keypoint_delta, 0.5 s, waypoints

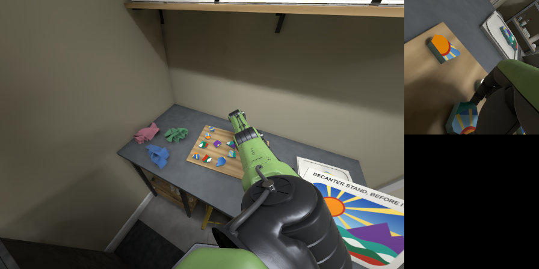R 274 668 532, -9 97 -24, 94 0 -34, 29, tips 15 15 124, 15 76 125, 7 43 69, -10 40 61. Base. Head -40 45. Camera 701, 0 72 70, 100 0 0

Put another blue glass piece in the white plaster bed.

R500480503513498489485497499t500512498i501488498m500500495r500501496 B500500500 E501500
